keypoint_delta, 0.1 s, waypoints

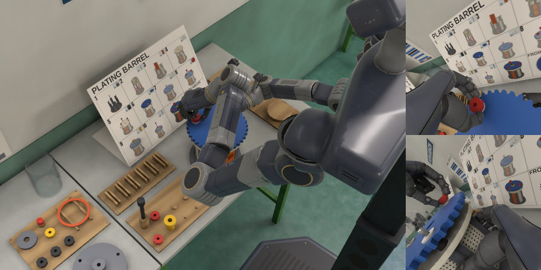R 81 1246 1016, -25 14 -96, -97 0 26, 87, tips 15 -7 124, 21 95 125, 4 95 126, -13 95 122, -28 91 108. L 2 1148 983, 0 100 1, 96 0 -29, 27, tips 15 -25 124, 24 -67 125, 6 -67 126, -10 -40 66, -21 -39 60. Base. Camera 1331, 2 78 62, 100 -2 0

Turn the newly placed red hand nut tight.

R500500500487500504514500496t501528503i499481501m500492499r501496500l500500501 L501501500482499500516499496t500497500i500501500m500502499r500500500l500500500 B500500500
